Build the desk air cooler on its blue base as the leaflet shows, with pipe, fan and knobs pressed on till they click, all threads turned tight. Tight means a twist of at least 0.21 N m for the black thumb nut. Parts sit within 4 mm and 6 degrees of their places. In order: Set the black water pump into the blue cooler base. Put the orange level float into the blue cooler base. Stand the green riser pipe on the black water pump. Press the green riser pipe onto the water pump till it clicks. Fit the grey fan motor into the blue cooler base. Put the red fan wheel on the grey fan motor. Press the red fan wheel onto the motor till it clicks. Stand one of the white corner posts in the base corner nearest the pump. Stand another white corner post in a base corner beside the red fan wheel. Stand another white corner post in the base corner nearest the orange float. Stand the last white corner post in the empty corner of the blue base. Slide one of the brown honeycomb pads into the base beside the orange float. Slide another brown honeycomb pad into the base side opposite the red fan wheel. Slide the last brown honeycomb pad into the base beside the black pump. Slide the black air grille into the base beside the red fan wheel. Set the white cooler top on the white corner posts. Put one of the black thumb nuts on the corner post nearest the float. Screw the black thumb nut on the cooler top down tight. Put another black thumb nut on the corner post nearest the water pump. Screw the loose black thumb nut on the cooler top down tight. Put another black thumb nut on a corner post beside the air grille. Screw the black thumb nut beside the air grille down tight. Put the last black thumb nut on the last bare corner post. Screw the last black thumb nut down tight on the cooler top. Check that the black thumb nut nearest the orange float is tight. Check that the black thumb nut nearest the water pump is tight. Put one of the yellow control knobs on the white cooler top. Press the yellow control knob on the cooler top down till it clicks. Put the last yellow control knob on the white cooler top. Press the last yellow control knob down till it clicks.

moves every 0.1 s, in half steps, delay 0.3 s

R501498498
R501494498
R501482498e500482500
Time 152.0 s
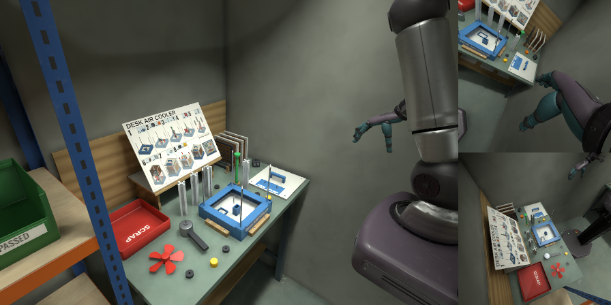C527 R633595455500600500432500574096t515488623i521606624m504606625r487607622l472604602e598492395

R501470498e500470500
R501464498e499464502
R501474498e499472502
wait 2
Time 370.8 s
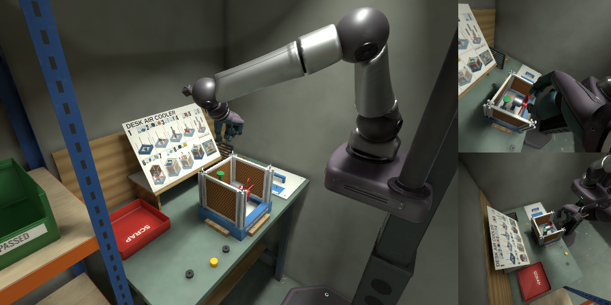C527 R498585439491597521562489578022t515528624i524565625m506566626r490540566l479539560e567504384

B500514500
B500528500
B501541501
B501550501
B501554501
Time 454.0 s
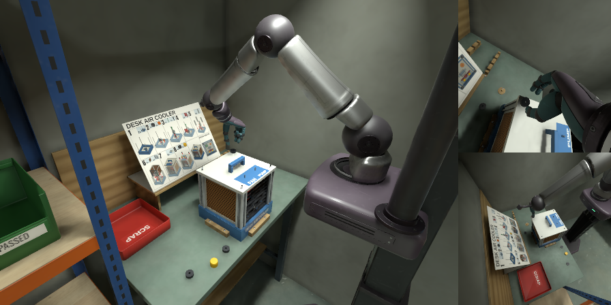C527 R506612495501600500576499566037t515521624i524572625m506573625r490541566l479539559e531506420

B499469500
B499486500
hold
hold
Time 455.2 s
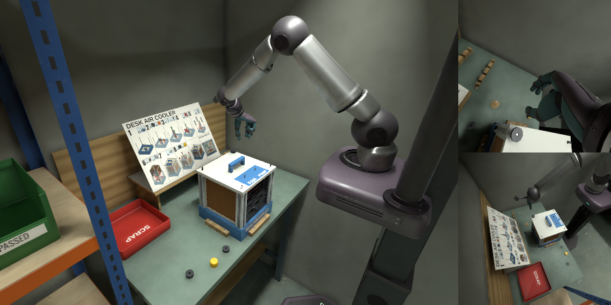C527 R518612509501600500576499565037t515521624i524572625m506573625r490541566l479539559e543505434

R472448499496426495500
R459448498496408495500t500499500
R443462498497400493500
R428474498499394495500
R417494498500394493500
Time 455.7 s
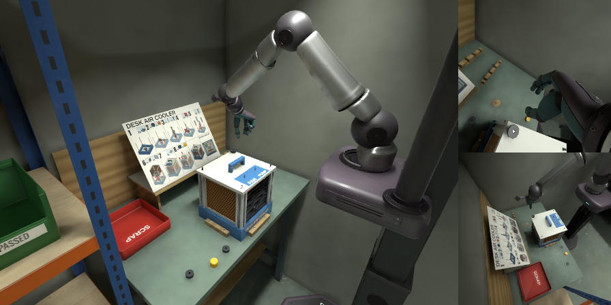C527 R516608509502600499563500578039t515520624i524574625m506574626r490541566l479539559e546502433

R412514498500394493500
R416534496502394492500
R425550496502394492500
R438564495503394495500
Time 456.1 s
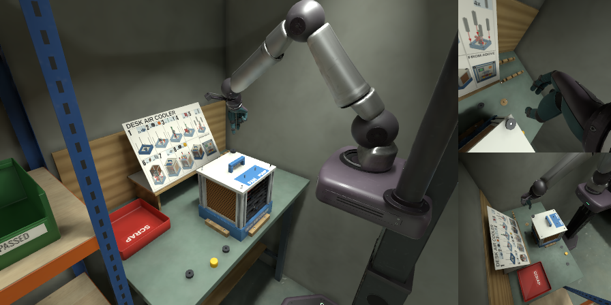C527 R506603509506600499514500599039t515520624i524574625m506574626r490541566l479539559e552496432

R450572498503394495500
R462578498505394496500
R473584498505392496500
R482586496505394496500
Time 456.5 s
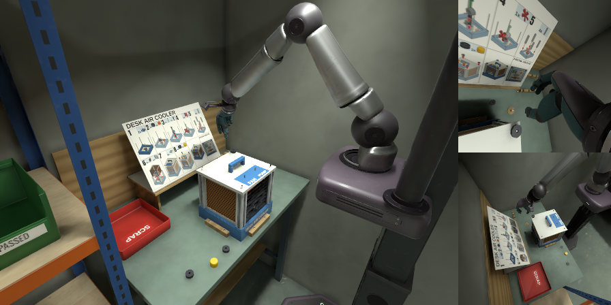C527 R494609508510599504460500592040t515520624i524574625m506574626r490541566l479539559e552498438

R488588497505396499500
R492584498504400500500
R496580500506404501500e662658711
R498574503507404504500e677708697
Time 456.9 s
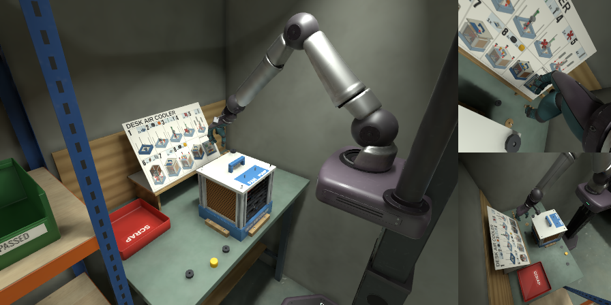C527 R489622508509599512417501556040t515520624i524574625m506574626r490541566l479539559e556504454

R498570508506404506500
R502574508506402506500
R506578509505398508500
R507586507505396508500
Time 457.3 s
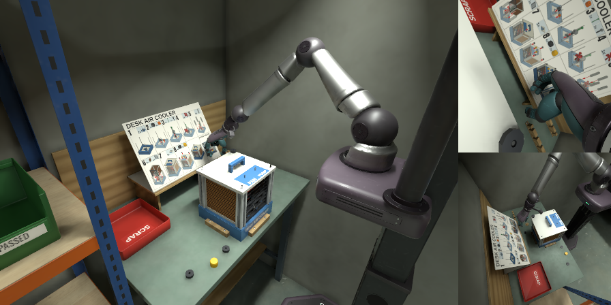C527 R487636507504598518400503507040t515520624i524574625m506574626r490541566l479539559e576523484

R510592503505394508500
R509596501505392508500
R510600499505392508500
R508598498505400508500
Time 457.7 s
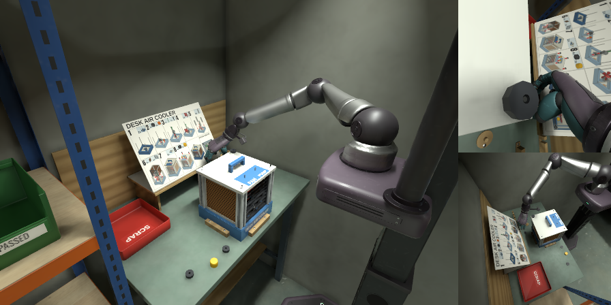C527 R486647509492598520410501457040t515520624i524574625m506574626r490541566l479539559e594561499

R509592496503418507500e411582458
R508572495501442505500
R507546497
R504522498501484503500
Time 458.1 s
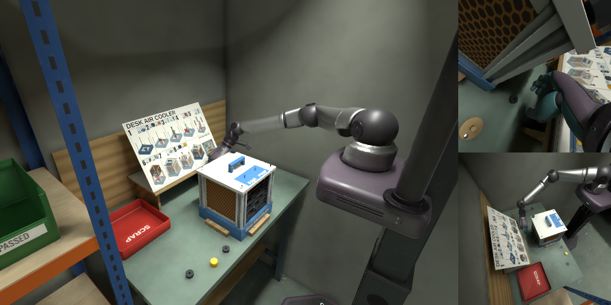C527 R487662509479597514445500416040t515520624i524574625m506574626r490541566l479539559e587583495

hold
hold
hold
hold
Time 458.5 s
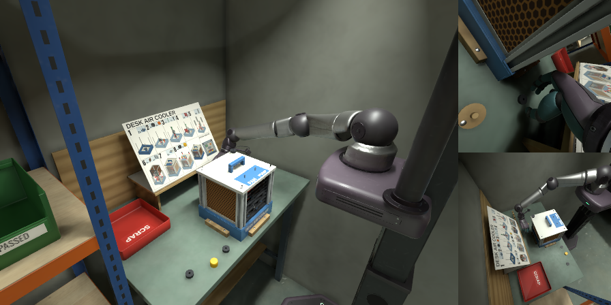C527 R487671509474596508467500405040t515520624i524574625m506574626r490541566l479539559e579591491

R500516496498510492500
R499534495497518486500
R499548495495518485500
R499550495
R501536498
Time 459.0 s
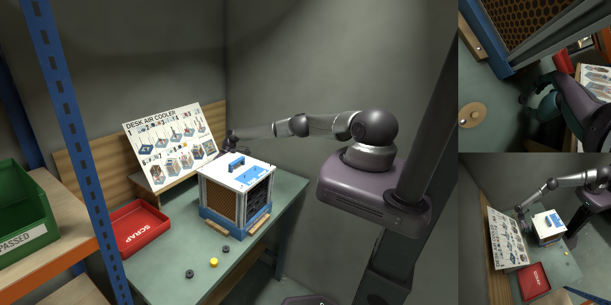C527 R487672509474596508468500405040t515520624i524574625m506574626r490541566l479539559e578591491

R501520498
hold
hold
hold
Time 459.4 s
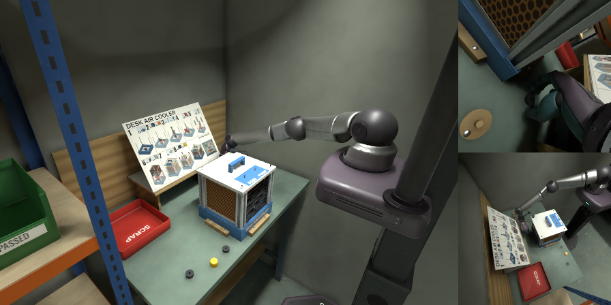C527 R487679508481598508461500408040t515520624i524574625m506574626r490541566l479539559e574594488

hold
hold
hold
R500498496
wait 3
R501498498
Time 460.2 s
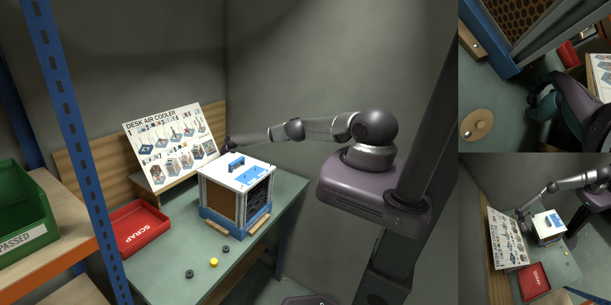C527 R487680508481598508460500408040t515520624i524574625m506574626r490541566l479539559e573594487

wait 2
Rt500505500i500495500m500495500
hold
Rt500505500i500495500m500495500
Rt500504500i500495500m500495500
Rt500504500i500495500m500495500
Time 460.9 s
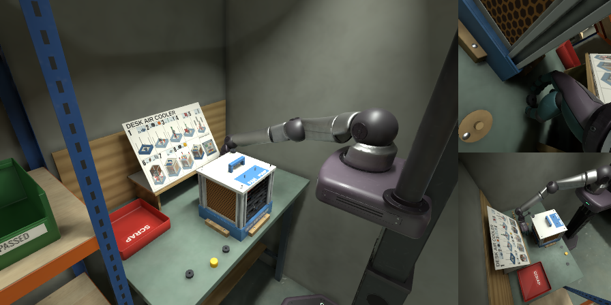C527 R487680508481598508460500408035t515522624i524572625m506571626r490541566l479539559e573594487

Rt500504500i500495500m500494500
Rt500504500i500495500m500494500
Rt500499500i500494500m500500499
Rt500505499i500498500m500498499
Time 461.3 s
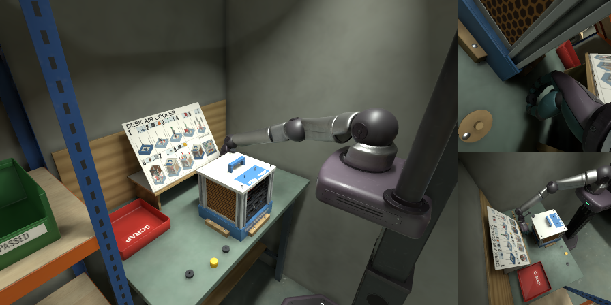C527 R487680508481598508460500408024t515527624i524565626m506565626r490541566l479539559e573594487

Rt501513497i499497499m500495498r500500498l500501498
R501494498500502500500t501515496i499496498m500493498r500500497l501500497
R500470496500508500500l501500497
R498438492502518501500t501513497i499493498m500492497r500500497l501501497
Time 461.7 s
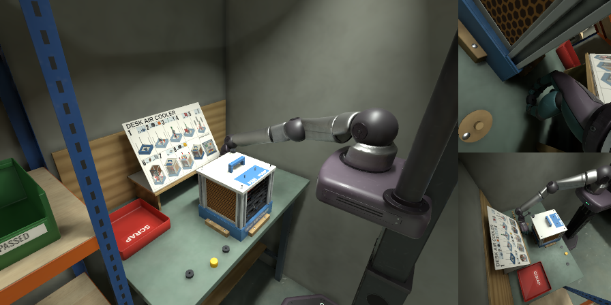C527 R487680508481598508460500408022t515526625i524563626m506564626r490541566l479539559e573594487

R496400484502538501500i499492498r500500497l501500498e586442548
R492370474502560501500t501513497l500500498e600418554
R489348460500578500500t501514496r500501497l500500498
R485338448500588500500t502515496l500500498
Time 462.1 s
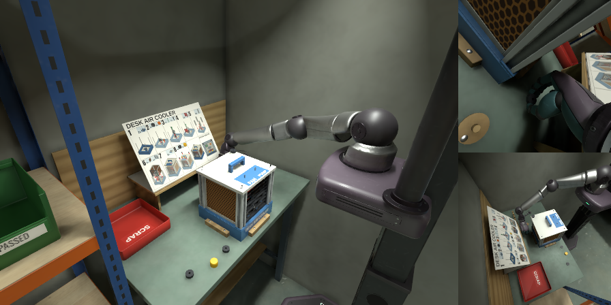C527 R486676507482598509456500410020t515528624i524563626m507563626r490541562l479540555e575592489

R485338437499590502500t502516496m499492497r500501497l500501498
R483346429498588503500t502518495i498491497m499491496e507276500
R484358427498582503500r500501498l500501499
R481368423496578502500m500491496l500501499
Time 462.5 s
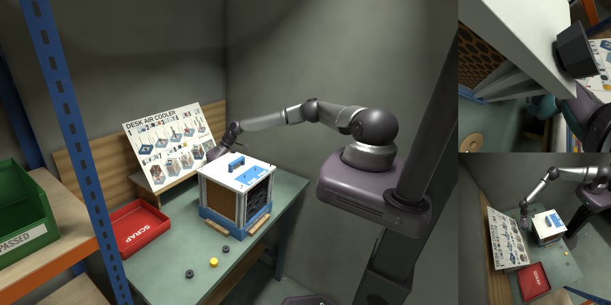C527 R484654503487598517425502434020t515528624i524563626m507563626r490541559l479540553e590577497

R481376423496574502500r500501499
R480382422496572502500
R481386420499570502500
R480390418499572502500e383318258
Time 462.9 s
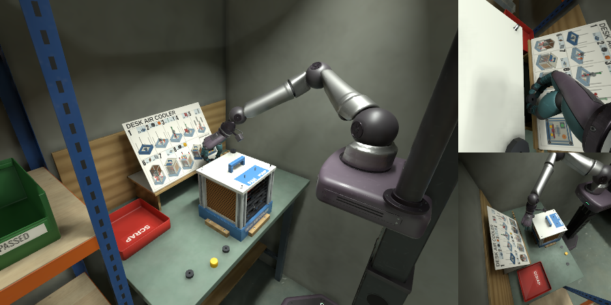C527 R482633493495598521404502471020t515528624i524563626m506562625r490542556l478541551e588541495

R479400415501574503500e407366268
R480410410500576504500e438410303
R481438400501580503500e449448338
R483472386501584503500e446480366
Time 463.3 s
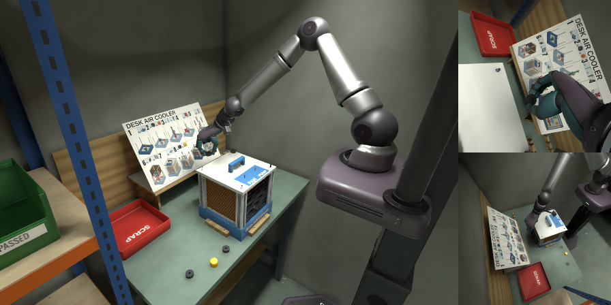C527 R479617480503598521400502506020t515528624i524563626m506562625r490543556l478541551e568505466

R487512391502576501500e438508399
R491544415502558501500e433526429
R497552447502536501500e443530458
R501540475e463522480
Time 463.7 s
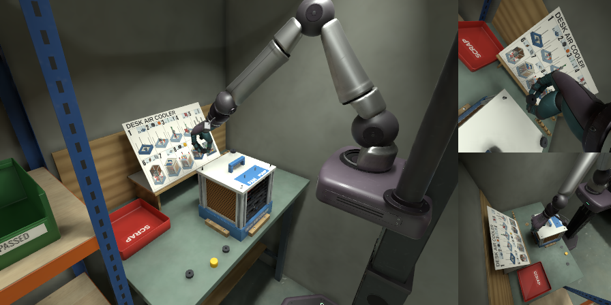C527 R476609465510598518411501545020t515528624i524563626m506562625r490543556l478541551e559493438

hold
hold
hold
hold
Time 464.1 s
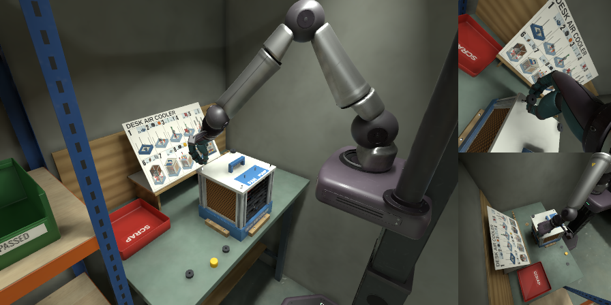C527 R475615456513598516422500562020t515528624i524563626m506562625r490543556l478541551e551497429

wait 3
R503498502
hold
hold
R507502504496500502500
R506508506493500503500
R507518507
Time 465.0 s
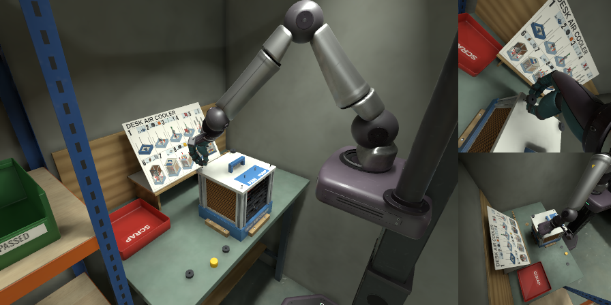C527 R475616456513598516422500563020t515528624i524563626m506562625r490543556l478541551e550497429

R506524506
R503526502
R503522499
hold
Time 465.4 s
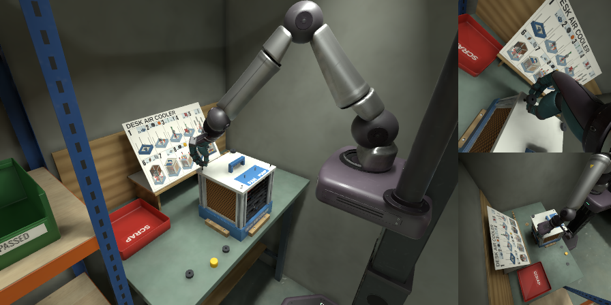C527 R476618457512598514422501562020t515528624i524563626m506562625r490543556l478541551e550497430

hold
R504502500
hold
hold
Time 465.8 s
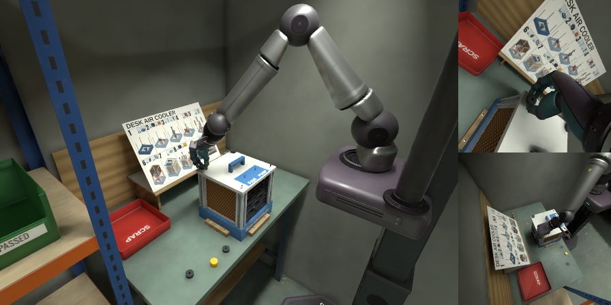C527 R476621457512598513422501563020t515528624i524563625m506562625r490543556l478541551e548499430

hold
Rt500509498i499496499m500496499
Rt500499500i500499500m500499500
Rt500498500i500502500m500502500
Rt500496500i500504500m500504500
Rt500493500i500510500m500510500r500499502l500499501
Rt500495500m500509500r500499504l501497503
Ri500505500l501498505
Rm500501500r500499506l500499503
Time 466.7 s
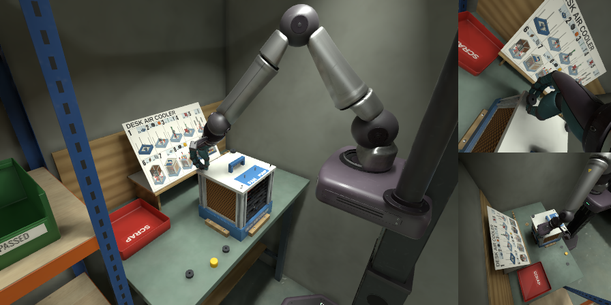C527 R476621457512598513422501563025t515525625i524565626m506564625r490543556l478541551e547499430

Rt500501500l500500502
Rr500499505l500500502
R503496502497500505500r500500502
R504494500489500510500r500500502l501500502
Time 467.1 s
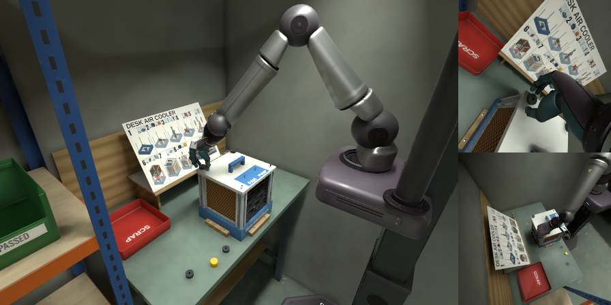C527 R476621457512598513422501563038t515520625i524573626m506573625r490541561l479539555e547499430

R507494504483500516500
R507494504479500520500l500500502
R510498503480500518500
R506498501484500514500
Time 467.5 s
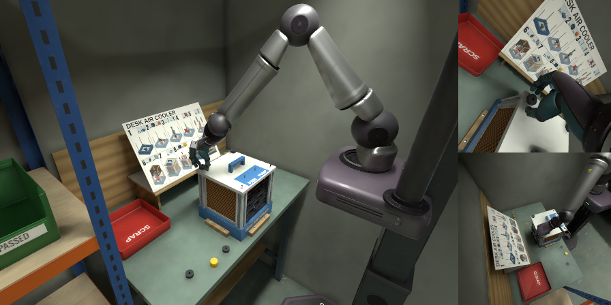C527 R476621457510599512422501562037t515521625i524573626m506572625r490540566l479539558e548499430

hold
hold
hold
hold
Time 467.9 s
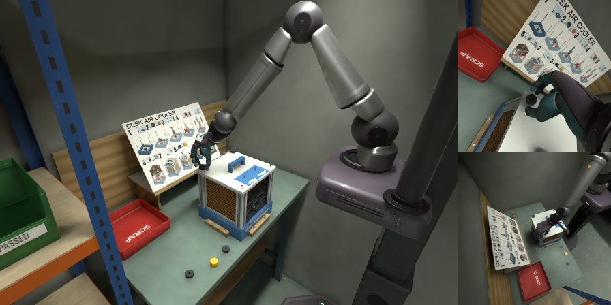C527 R476621457501600502422500563037t515521625i524573626m506572625r490540566l478539559e550497430

hold
R504500500500478500500t500501500i500498500m500499500
R503500499500452500500
R504502500498422499500
R506500501498402499500
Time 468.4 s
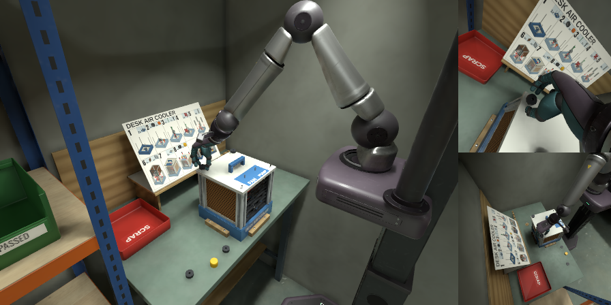C527 R476621457500600500422500563037t515521625i524573626m506572625r490540566l478539559e550497431

R506500501498386499500
R503496502500368500500
R504496500499354502500
R504496500499346502500e491556569
